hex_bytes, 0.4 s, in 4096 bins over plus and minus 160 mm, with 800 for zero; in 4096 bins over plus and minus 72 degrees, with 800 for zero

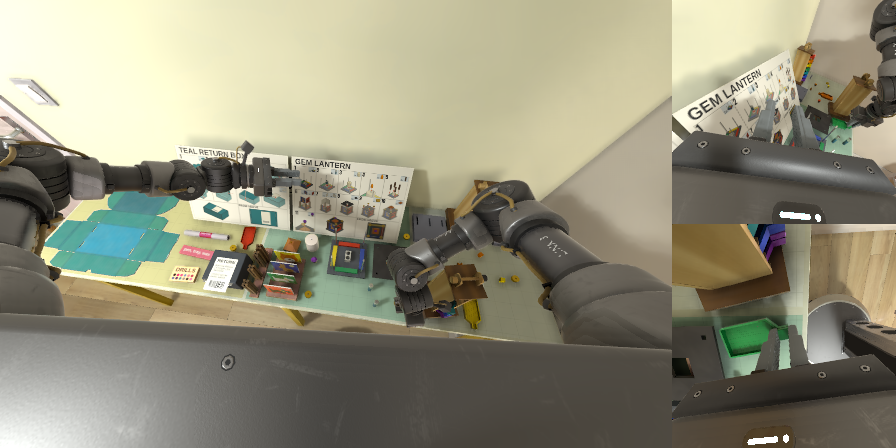R 237 760 147, 23 97 1, 6 0 -100, 14. L -118 490 471, 94 28 22, 23 -1 -97, 25. Base. Camera 799, 0 85 53, 100 0 0

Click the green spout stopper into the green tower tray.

7E480F86E800800800FFF800800800800800800C6C800800800
